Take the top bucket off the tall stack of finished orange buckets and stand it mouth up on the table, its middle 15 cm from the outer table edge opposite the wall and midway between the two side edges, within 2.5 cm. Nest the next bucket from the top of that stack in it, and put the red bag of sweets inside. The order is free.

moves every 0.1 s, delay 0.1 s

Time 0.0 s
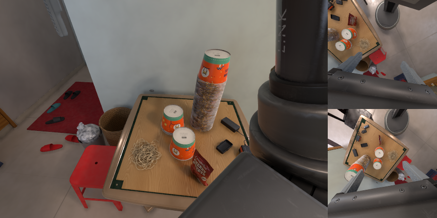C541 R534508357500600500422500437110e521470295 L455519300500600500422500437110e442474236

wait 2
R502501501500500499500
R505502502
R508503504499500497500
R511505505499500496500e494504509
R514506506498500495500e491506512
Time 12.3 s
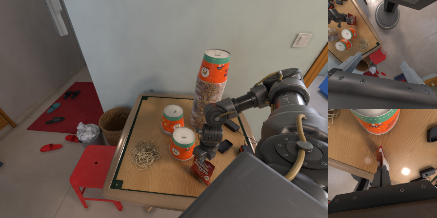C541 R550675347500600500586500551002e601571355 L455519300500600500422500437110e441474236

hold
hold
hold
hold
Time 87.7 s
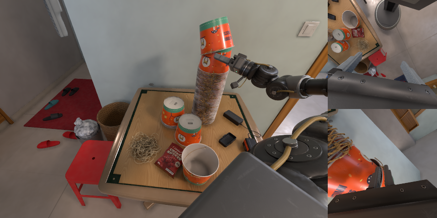C541 R562572422424487564453443433011e631550324 L455519300500600500422500437110e442474237

R493500514
R493500513
R497500506500500500497
hold
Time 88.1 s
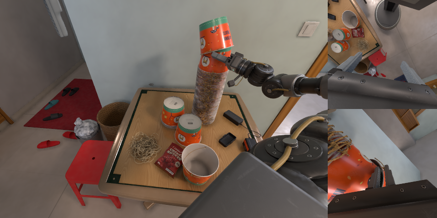C541 R561572426425487564452444432014e630552327 L455519300500600500422500437110e442474237

hold
R500500500
hold
hold
R495500504503506498500
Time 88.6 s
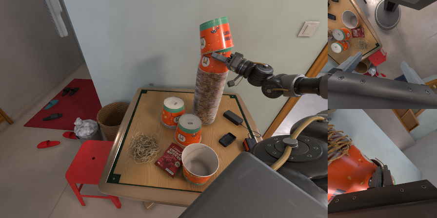C541 R561572426425487564452444433008e630552327 L455519300500600500422500437110e442474237

R491501507505512496500
R489502508508515493500
R490502508510515491500
R491501509511514490500
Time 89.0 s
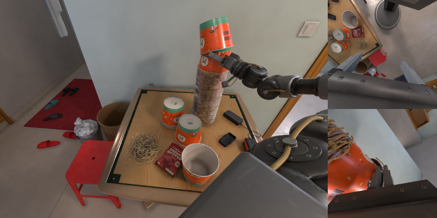C541 R558572428432486572442450436008e629552328 L455519300500600500422500437110e442474237

R492500510510514490500
R493500510510514489500
R494500510509513488500
R493501510509513488500
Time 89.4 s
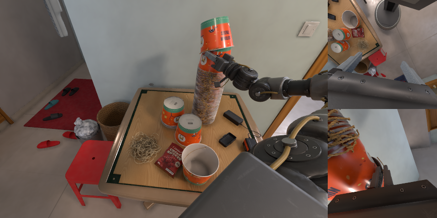C541 R555573432446484583423470444008e627554331 L455519300500600500422500437110e442474237

R494500509508512489500
R495501506505509493500
hold
hold
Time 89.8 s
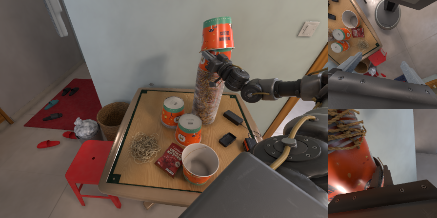C541 R553573435456482588413485454008e624557335 L455519300500600500422500437110e442474236

hold
hold
R500499500
R499499500
R497499499
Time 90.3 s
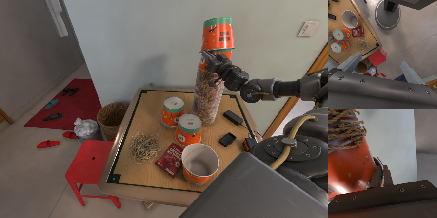C541 R553573435456482588413485454008e624558335 L455519300500600500422500437110e442474237

R496500497
R496500497
hold
R501499501
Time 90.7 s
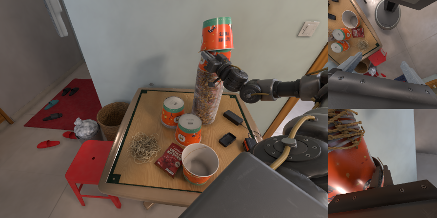C541 R552573434456482588413485454008e624558335 L455519300500600500422500437110e442474236

R504499502
R504499502
R502500501
hold
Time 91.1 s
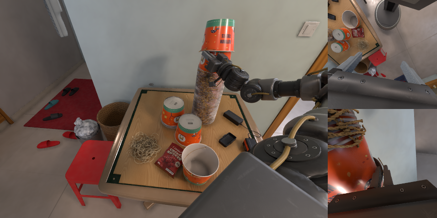C541 R553573435456482588413485454008e624557335 L455519300500600500422500437110e442474237

hold
hold
R500500500500500499500
hold
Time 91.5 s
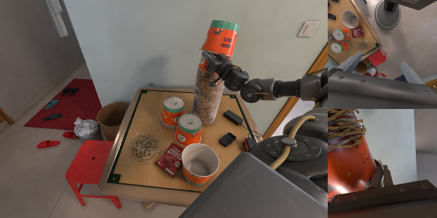C541 R553573435456482588413485454008e624557335 L455519300500600500422500437110e442474237

hold
hold
R500500500500500500497
hold
hold
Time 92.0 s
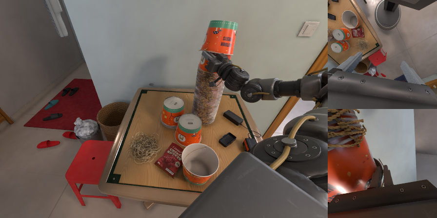C541 R553573435456482588413486453008e624557335 L455519300500600500422500437110e442474237

R499500500500500501497
hold
hold
R500500500500500499504
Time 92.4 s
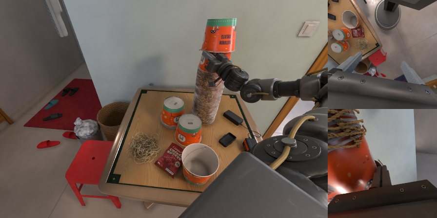C541 R553573435456482588413485453003e624558335 L455519300500600500422500437110e442474237

hold
hold
hold
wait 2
R500487499
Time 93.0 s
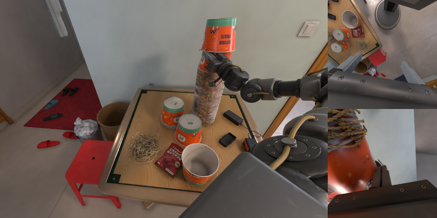C541 R553573435456483588413486453003e624557335 L455519300500600500422500437110e442474237

R500474499
R500461498
R500458496
R502459492
